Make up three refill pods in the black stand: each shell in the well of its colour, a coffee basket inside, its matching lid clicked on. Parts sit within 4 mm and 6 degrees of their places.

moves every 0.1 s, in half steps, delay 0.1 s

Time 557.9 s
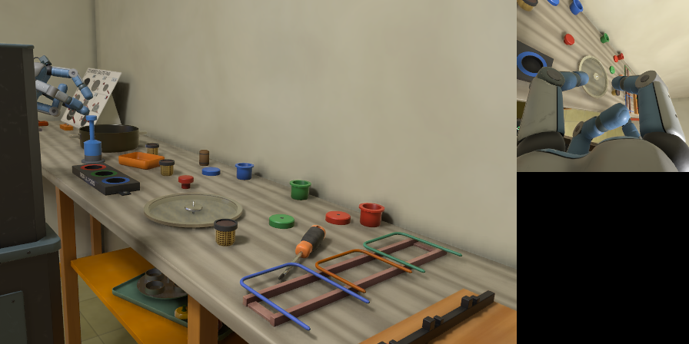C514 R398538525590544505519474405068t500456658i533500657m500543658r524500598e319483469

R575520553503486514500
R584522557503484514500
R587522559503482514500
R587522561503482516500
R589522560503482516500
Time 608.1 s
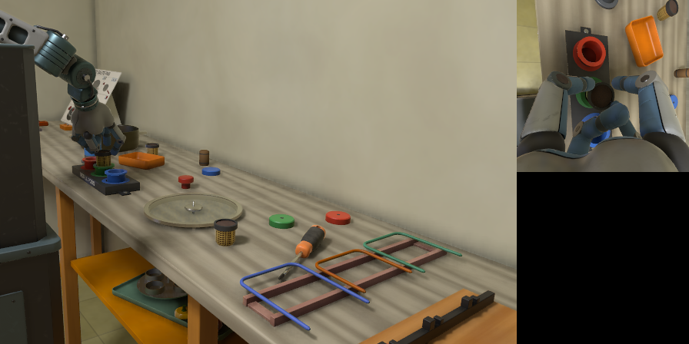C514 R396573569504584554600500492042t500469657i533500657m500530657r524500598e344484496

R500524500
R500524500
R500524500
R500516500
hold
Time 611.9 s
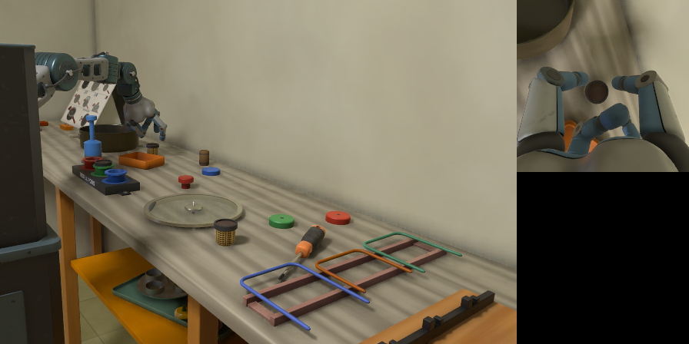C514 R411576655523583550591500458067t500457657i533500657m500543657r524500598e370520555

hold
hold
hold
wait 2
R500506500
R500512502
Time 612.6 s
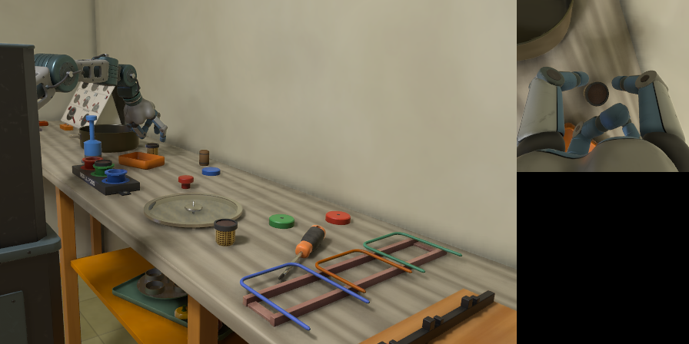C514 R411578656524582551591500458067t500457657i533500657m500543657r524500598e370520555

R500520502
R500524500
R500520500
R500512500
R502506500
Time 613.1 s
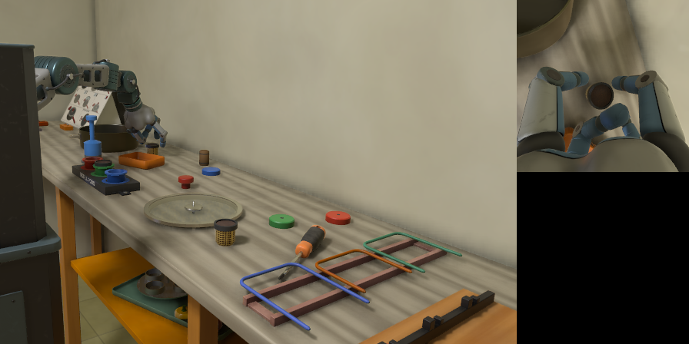C514 R411582657524582551591500458067t500457657i533500657m500543657r524500598e370522556

hold
hold
hold
Rt500513500m500491501
hold
Rm500491500
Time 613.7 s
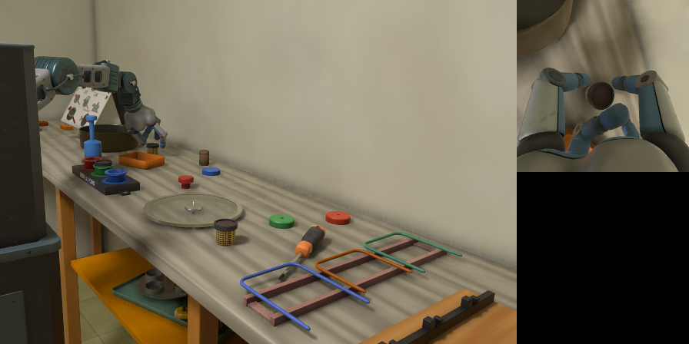C514 R411583656524582551591500458057t500464657i533500657m500540658r524500598e370522556

Rt500503500m500491499
hold
Rm500494499
Rt500501500m500492499
Rt500502500m500490498
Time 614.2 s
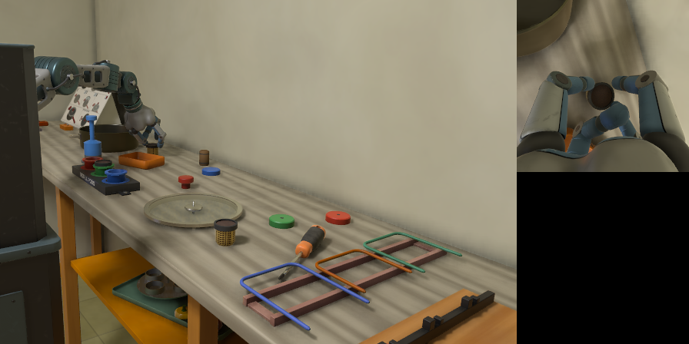C514 R411583656524582551591500458044t500469658i533500657m500531658r524500598e370522556

Rt500503499m500489498
Rt500505499m500489497
Rt500508498m500489496
Rt500510497m500490495
R500500500
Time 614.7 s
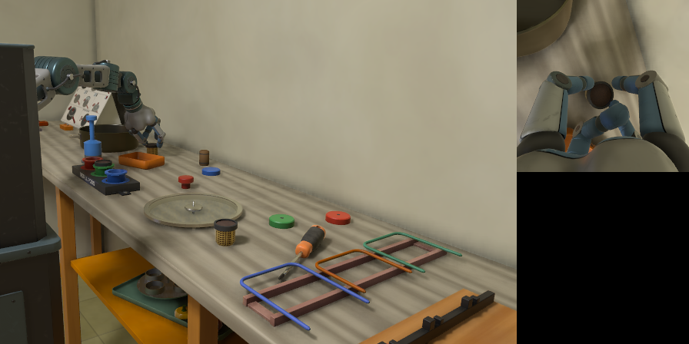C514 R411583656524582551591500458042t500467658i533500657m500528658r524500598e370522556

R500490500
R500474498
R495450489500498500500
R491434475500494500500
R481434449500490500500
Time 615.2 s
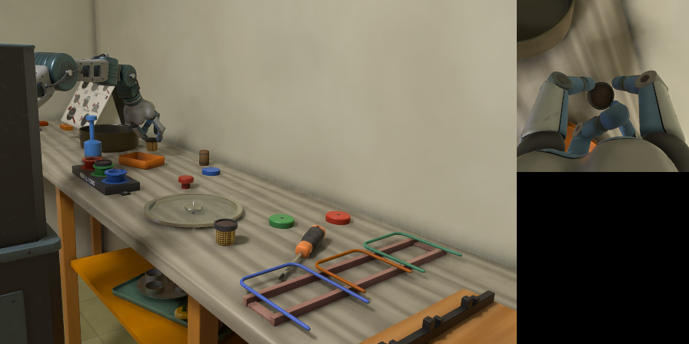C514 R410576655523582552591500459041t500469658i533500657m500529658r524500598e370520554

R472446426500488500500
R464464410500486500500
R462482404500484500500
R464496401498484500500
R462500402498484500500
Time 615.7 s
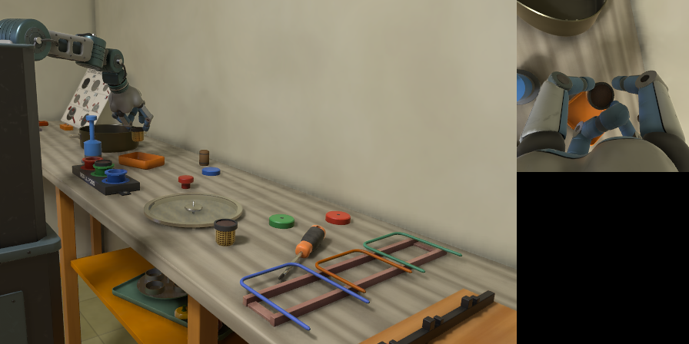C514 R402565634517582555596500471041t500469658i533500657m500529658r524500598e362501536

R462500402498484500500
R462500400498484500500
R462502402498484500500
R462502402496484501500
R462502402497484503500
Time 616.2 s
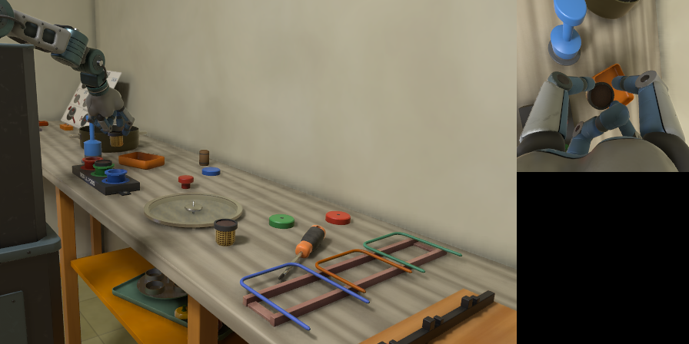C514 R393565610510582557599499483041t500469658i533500657m500529658r524500598e352489515

R462504404498484502500
R467506417498484500500
R473508432498488500500
R485512458498492500500
R494516481
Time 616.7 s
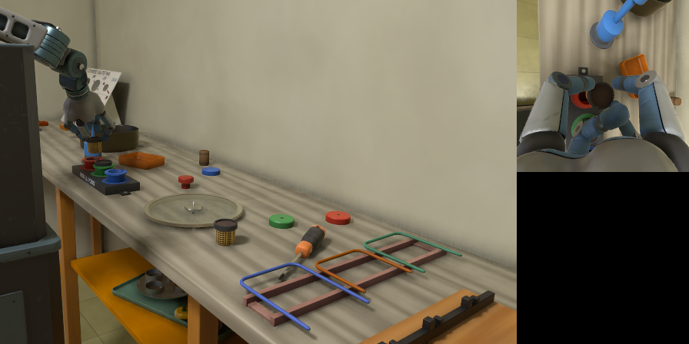C514 R383567586502582557600500497041t500469658i533500657m500529658r524500598e342484499

hold
hold
R500500500
hold
hold
R500504500
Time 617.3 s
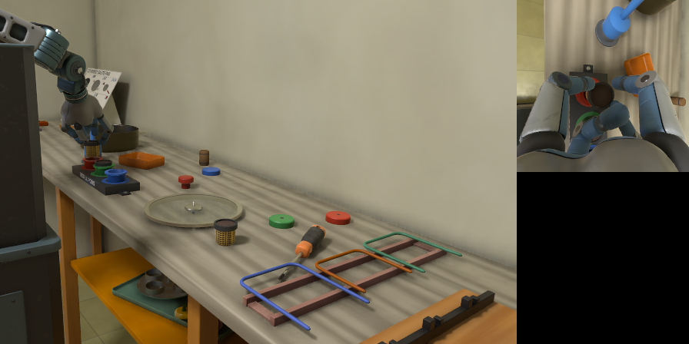C514 R383568585501582557600500498041t500469658i533500657m500529658r524500598e342484498

R500508502
R500512502
R500516500
R500520500
R500524500
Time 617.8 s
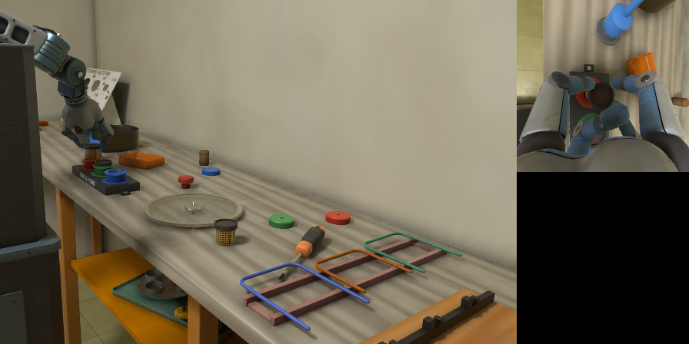C514 R383572585501582557600500498041t500469658i533500657m500529658r524500598e343484499

R500526500e506508507
R500526498e508508508
R500524500e508506508
R500524500e508504510
R500516500e506504507
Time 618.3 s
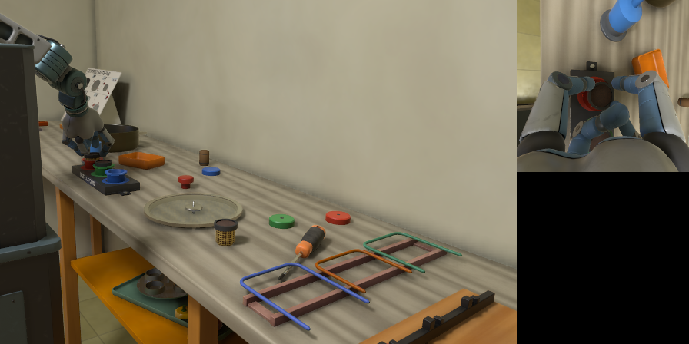C514 R383578585501582557600500498041t500469658i533500657m500529658r524500598e345486501

Re503504497
Rt500500499m500498499
Rm500497499
Rt500487500m500509500
Rt500484499m500507498
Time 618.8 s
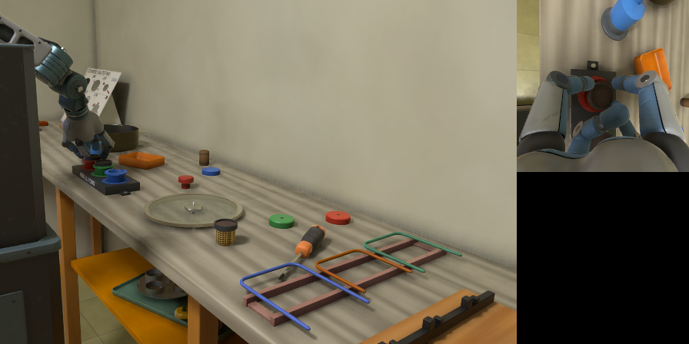C514 R383580585501582557600500498044t500468657i533500657m500531658r524500598e346486502

Rt500483499m500507498
R500500500t500494500m500509500
Rt500502501m500507501
Rt500505501
Rt500504500m500501500
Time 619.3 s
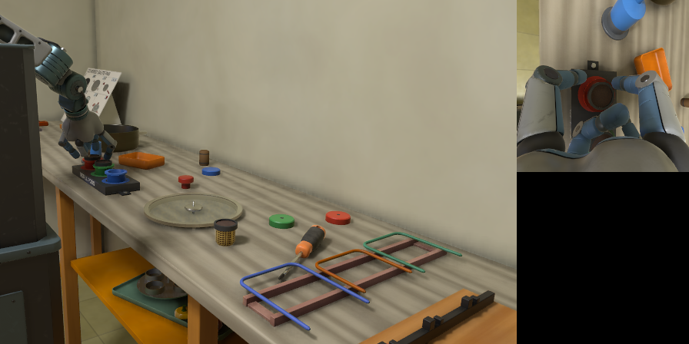C514 R383580585501582557600500498070t500452657i533500657m500542657r524500598e346486502

hold
hold
Rt500501500
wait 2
R502488500
R505474495500502500500
R523466472500510500500
R542466450500518500500
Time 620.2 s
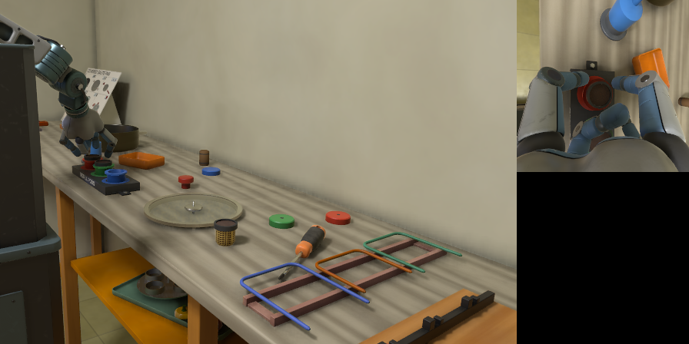C514 R383577585501582557600500498067t500457657i533500657m500543657r524500598e345486501

R559474432498524500500
R567486424498528500500
R570496419498530500500
R572500417498530500500
R572500417498528500500
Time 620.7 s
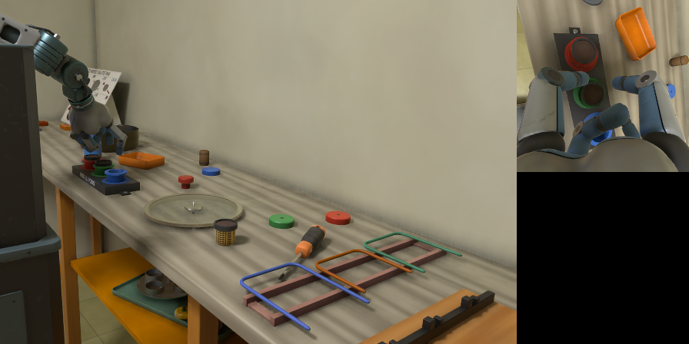C514 R399572567514583555597500476067t500457657i533500657m500543657r524500598e341484494

R572500419498528500500
R572500419498528500500
R570500419498530500500
R570500419498530500500
R572500419500528500500
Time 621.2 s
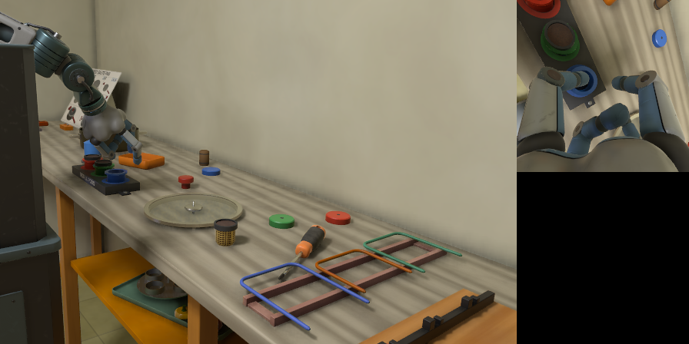C514 R418572545527583549587500451067t500457657i533500657m500543657r524500598e342483493

R572500419500528500500
R572500419498530500500
R571500421498530500500
R573500421498528500500e545500511
R572500419498528500500e549500510
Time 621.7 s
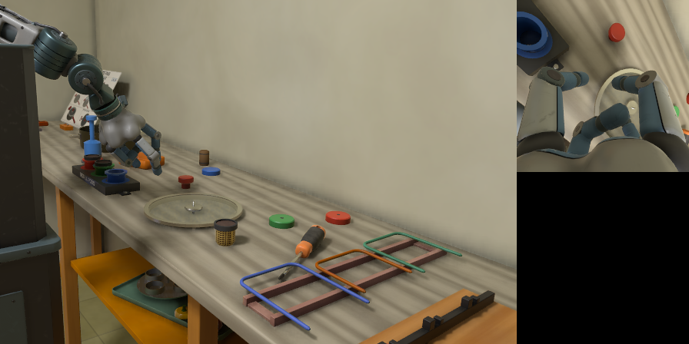C514 R438572523538584540571500430067t500457657i533500657m500543657r524500598e351483494

R573500421498530500500
R570500419500530500500
R572500419500530498500
R574500418500528498500
R573498421498528500500
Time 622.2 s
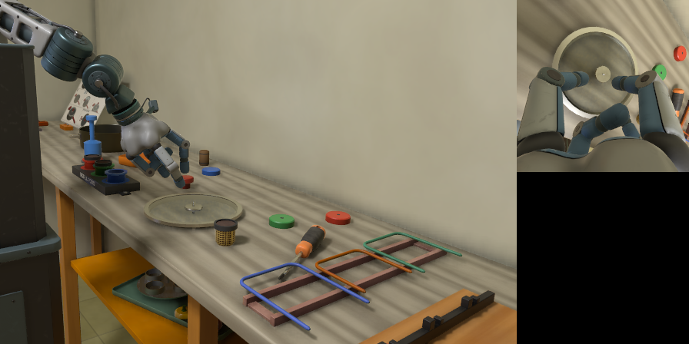C514 R457572501547584527550500414067t500457657i533500657m500543657r524500598e365484494

R571498421498530500500
R573500421500530500500
R572502419500528500500
R571504421500528500500
R563512431500526498500
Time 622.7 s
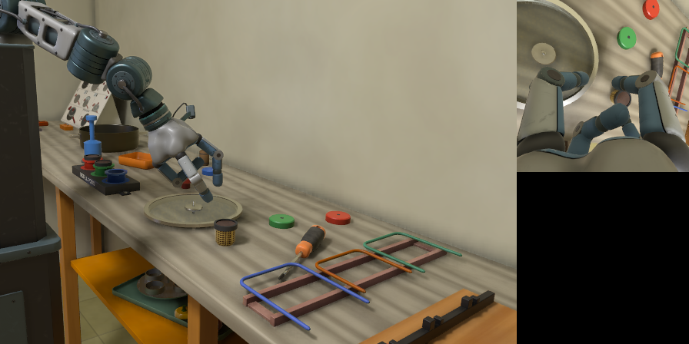C514 R477572479551585514526500403067t500457657i533500657m500543657r524500598e382487490

R550518446500520498500
R530522467498512498500
R512520487498506498500
R502512498
hold
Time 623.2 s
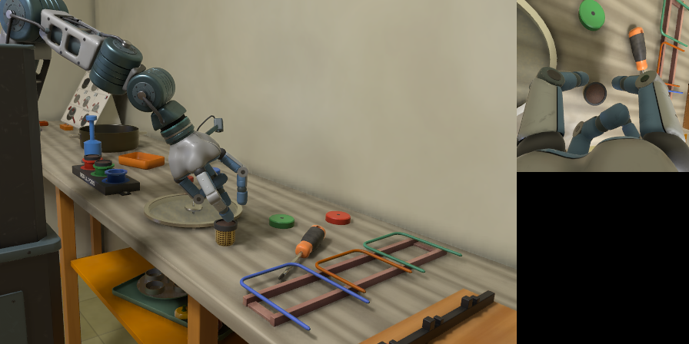C514 R488576466553585505511500401067t500457657i533500657m500543657r524500598e393491486

hold
hold
R498508500
R498516500
R498524500
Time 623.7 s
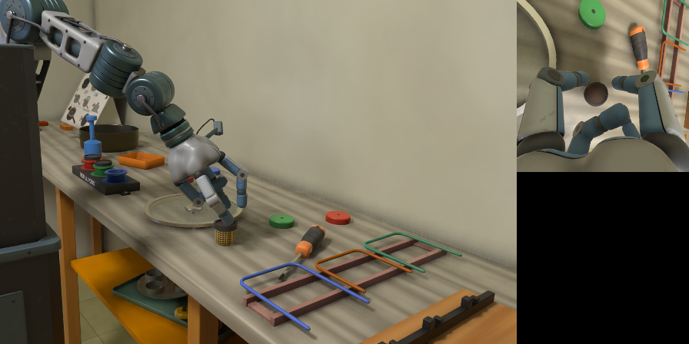C514 R488577467553584505510499401067t500457657i533500657m500543657r524500598e393491486

R498526500
R498522500
R500514500
hold
hold
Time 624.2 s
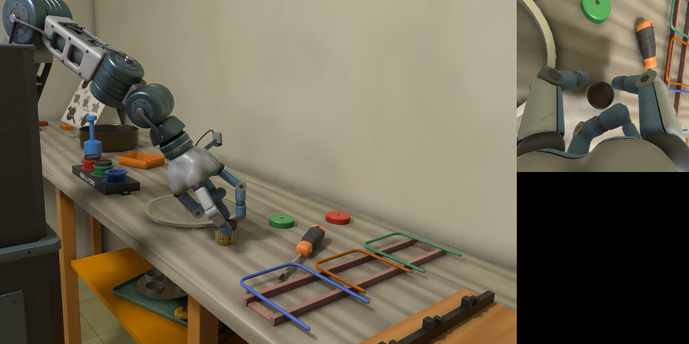C514 R488583466553584505510499401067t500457657i533500657m500543657r524500598e395492485

hold
Rt500513500m500492501
hold
Rm500491501
Rt500503500m500491499
Rm500493499
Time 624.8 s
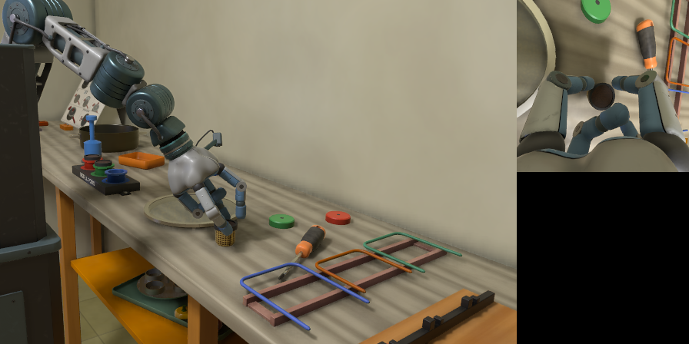C514 R488583467553584505510499401047t500469657i533500657m500535658r524500598e395492485

Rm500493499
Rm500490498
Rt500502499m500488497
Rt500504499m500487497
Rt500506498m500488496
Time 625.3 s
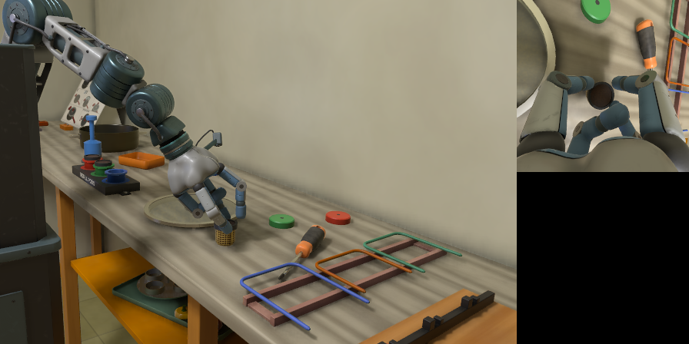C514 R488583467553584505510499401043t500467658i533500657m500529658r524500598e395492485

Rt500509497
hold
hold
R498488500
R497472503500498500500
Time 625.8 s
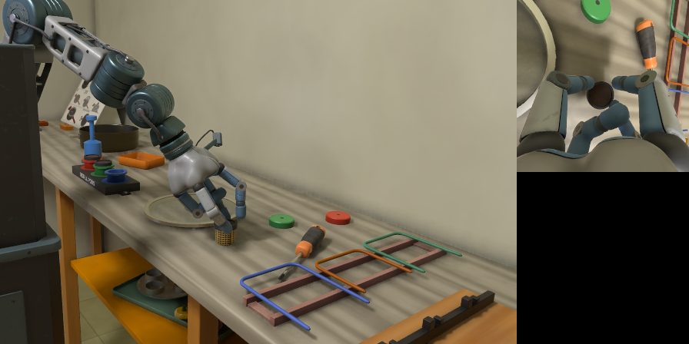C514 R488583467553584505510500401042t500467658i533500657m500528658r524500598e395492485

R492448510500494500500
R482432520500490500500
R462432541500482500500
R443446560500476502500
R432468572500472502500
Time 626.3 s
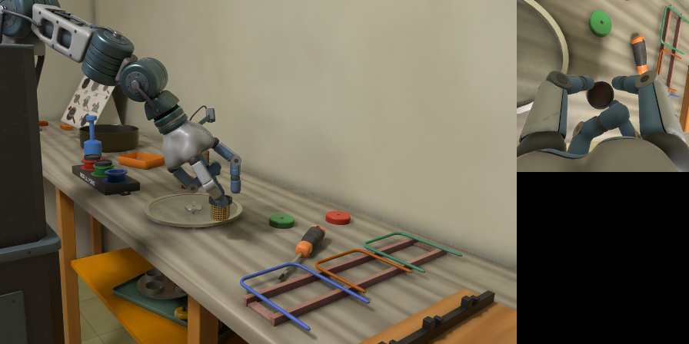C514 R483570471553584509518499402042t500468658i533500657m500528658r524500598e387488488

R429484577500470500500
R427496578500470500500
R425500580500470502500
R427502579500470502500
R427500579500470502500
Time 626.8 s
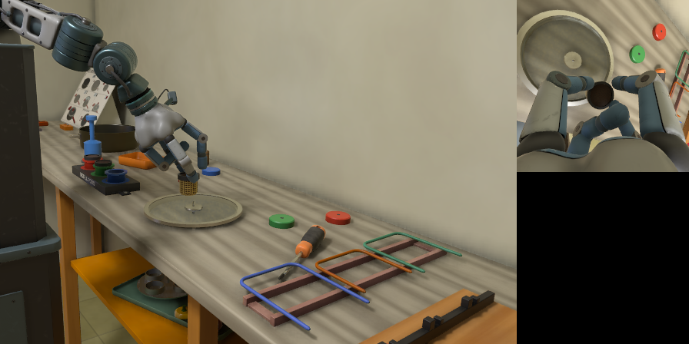C514 R464565492549584523543499410042t500468658i533500657m500528658r524500598e369484494

R427500578502470502500
R427500578502470502500
R427500579500470502500
R427500579500470500500
R427500579500468500500
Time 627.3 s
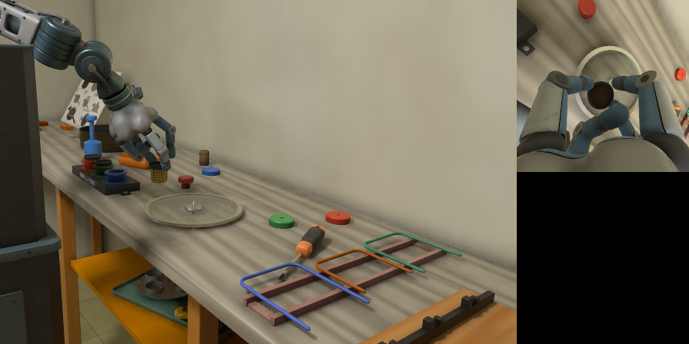C514 R444565513540585535566500425042t500468658i533500657m500528658r524500598e354483497

R429500579500468502500
R429500579500470502500
R429500579500470502500
R427500578500470500500
R431502577500472500500
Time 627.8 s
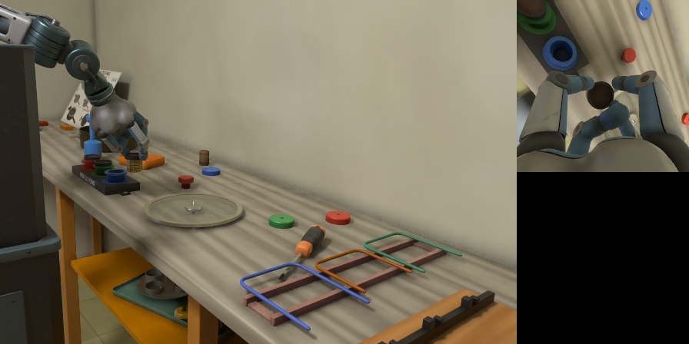C514 R425565535529585545585500447042t500468658i533500657m500528658r524500598e343483496

R437504569500474500500
R449506556502478502500
R467512536502486502500
R485516518500492500500
hold
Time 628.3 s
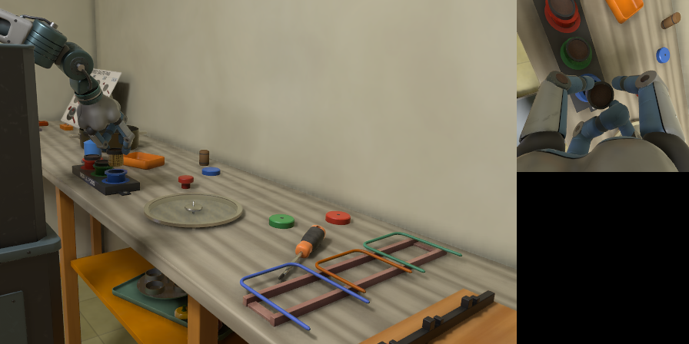C514 R410567551518585550594500465042t500468658i533500657m500528658r524500598e339483494

R500504500
hold
R500500500
hold
R500504502
R502508502
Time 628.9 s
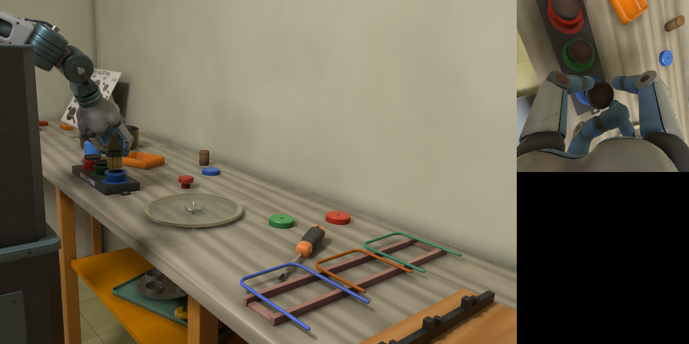C514 R409568552518585550594500467042t500468658i533500657m500528658r524500598e339483494

R502512502
R500514500
R500520498
R500524500
R500526500
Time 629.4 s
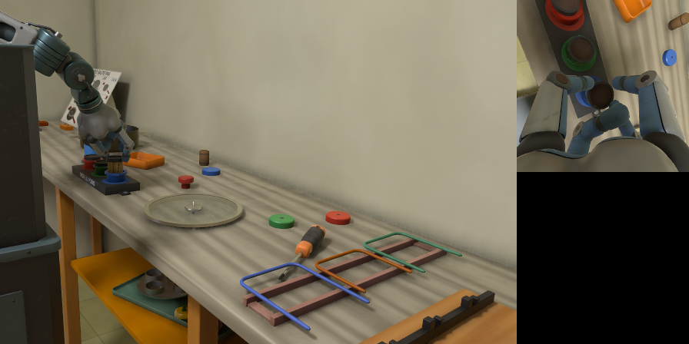C514 R409573552518585550594500467042t500468658i533500657m500528658r524500598e341483495

R500524500
R500524498
R500524498
R500514500
R500504500
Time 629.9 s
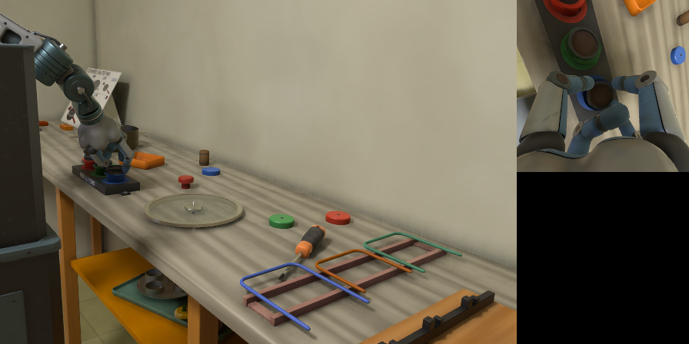C514 R409579552518585550594500467042t500468658i533500657m500528658r524500598e345483496

R500500500
hold
Rt500486500m500510500
Rt500485499m500508499
Rt500486498m500507498
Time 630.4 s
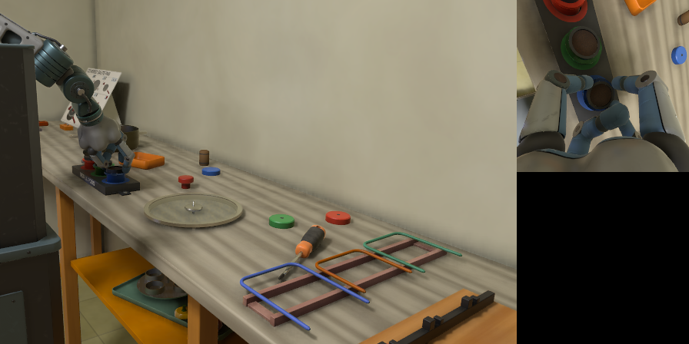C514 R409579552518585550594500467051t500462658i533500657m500531658r524500598e345483496

Rt500493499m500509500
Rt500501500m500508500
Rt500504501
hold
Rt500503501
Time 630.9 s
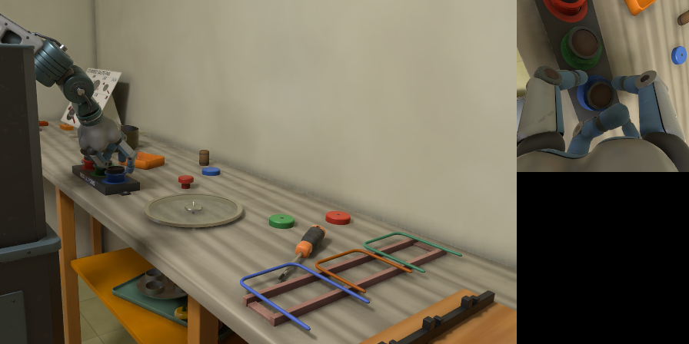C514 R409579552518585550594500467068t500455657i533500657m500542658r524500598e345483496

hold
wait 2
R505488503
R512478510500502500500
R533478530502504500500
R556482551502506500500
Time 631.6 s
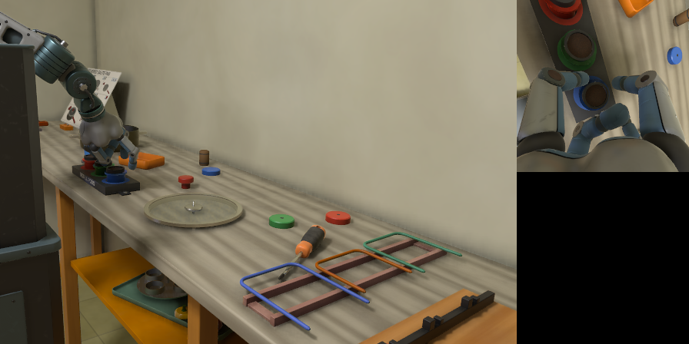C514 R411576553518585550594500466067t500457658i533500657m500543658r524500598e345483496

R576490565500506500500
R581494572502508500500
R584498574502508500500
R586500573502508498500
R586500573502510498500
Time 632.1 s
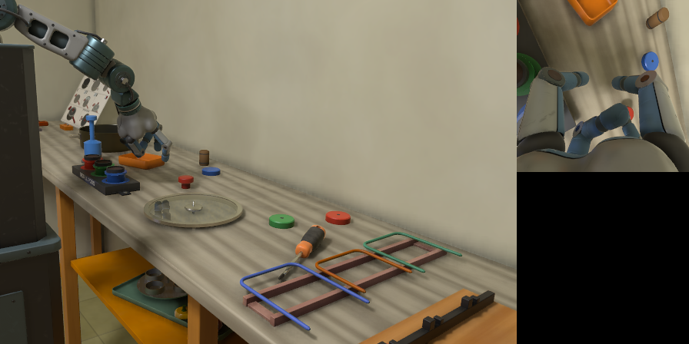C514 R432574571521585549592500460067t500457658i533500657m500543658r524500598e362486505

R584500576503510497500
R584500576504508499500
R586502573502508500500
R586506573502508498500e571546552
R581514570503508497500e566552549
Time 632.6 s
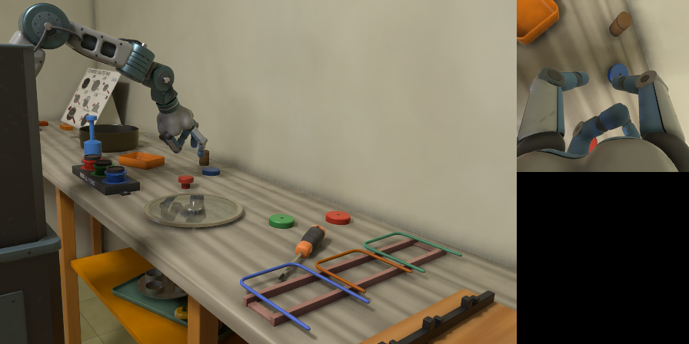C514 R454575591525584548588500453067t500457658i533500657m500543658r524500598e383494518

R568530559503508497500
R553542544
R528538525502504498500
R510528508
R500516500
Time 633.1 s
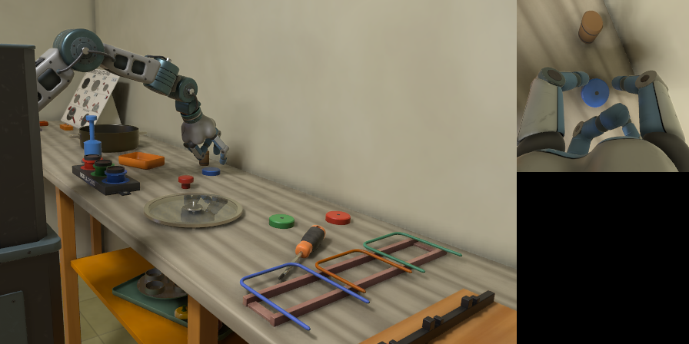C514 R468582603528584547586500448067t500457658i533500657m500543658r524500598e397505528

hold
hold
hold
R500506500
R502514502
R500520502
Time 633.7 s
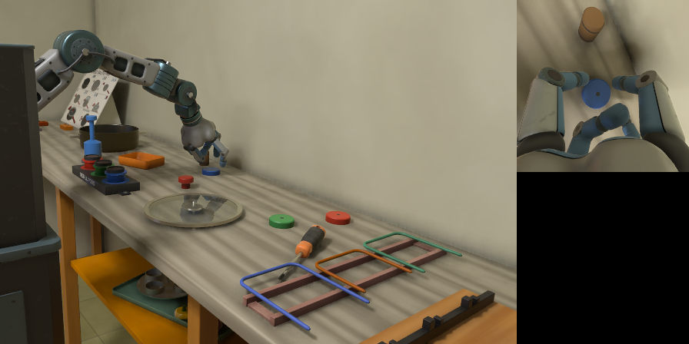C514 R468585603529583547585500448067t500457658i533500657m500543658r524500598e397506529

R500522502
R500518500
R500512500
R500506500
hold
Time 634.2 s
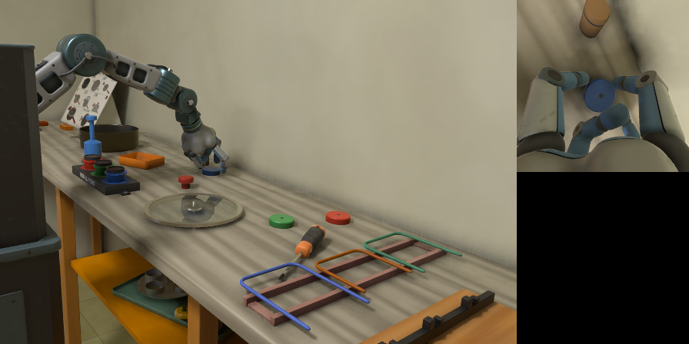C514 R468589603529583547585500448067t500457658i533500657m500543658r524500598e398508530

hold
hold
Rt500506500m500492500
hold
hold
hold
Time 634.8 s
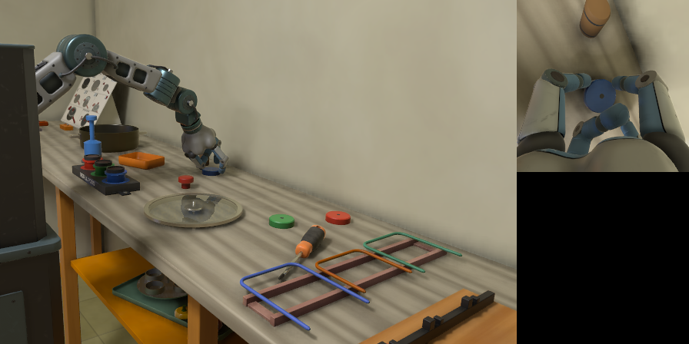C514 R468590603529583547585500448056t500462658i533500657m500537658r524500598e398508530

Rm500497500
Rt500502499m500496500
Rt500503499m500495499
Rt500503498m500495499
Rt500503499m500494498
Rt500504499
hold
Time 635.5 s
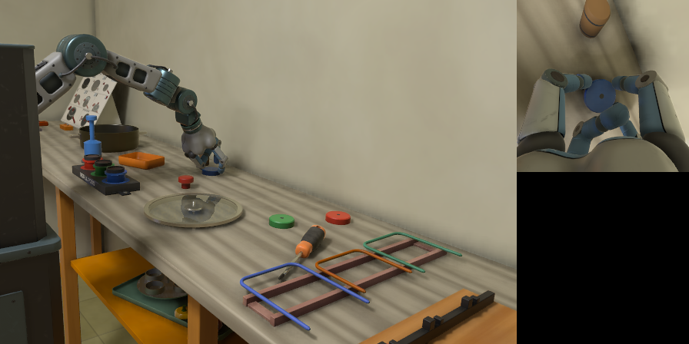C514 R468590603529583547585500448053t500463657i533500657m500535658r524500598e398508530

hold
R500488500
R498472498
R492448493500498500500
R482430483500496500500
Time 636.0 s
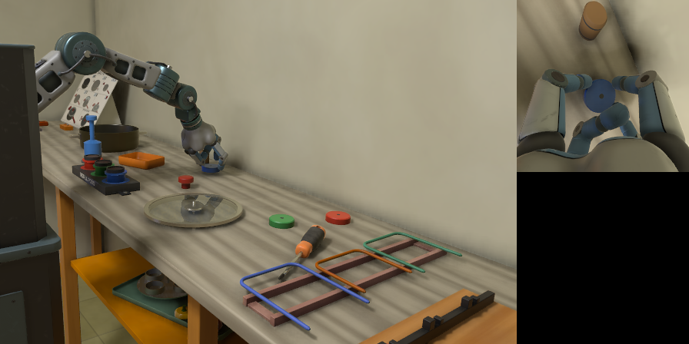C514 R468586603529583547586500448052t500463657i533500657m500535658r524500598e398507529

R462426465500494500500
R442436451500492500500
R429458438500492500500
R423478431498492502500
R419492428498492502500
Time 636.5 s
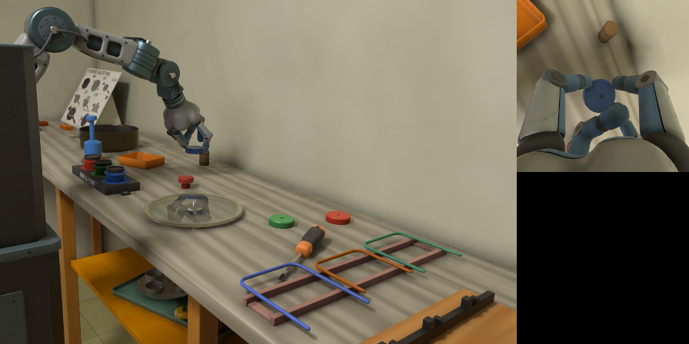C514 R457571593527583549588499453052t500463657i533500657m500535658r524500598e385495520

R419500428498490502500
R417502428498490500500
R419502428498490500500
R419500428498490502500
R419502428498490502500
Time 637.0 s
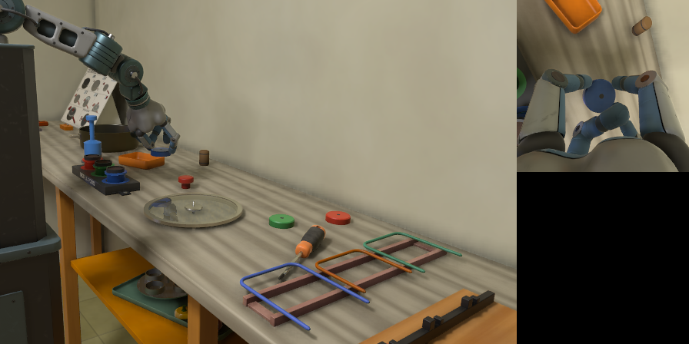C514 R433570572522583552592499461052t500463657i533500657m500535658r524500598e365487506

R419504428498490502500
R419504430498492502500
R429504438498492500500
R442508449498492500500
R463514469
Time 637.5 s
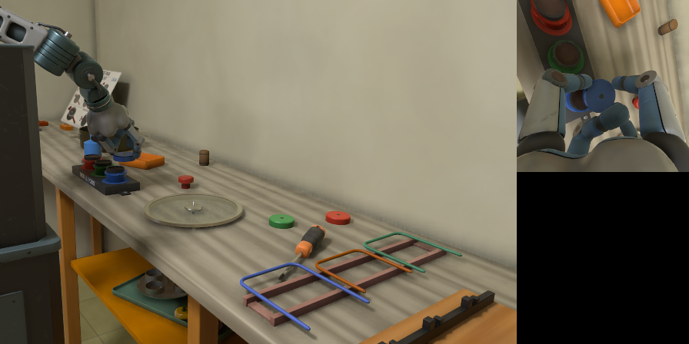C514 R412570555518583553595499469052t500463657i533500657m500535658r524500598e346483496

R482516485
R495512495
hold
hold
hold
R502504502
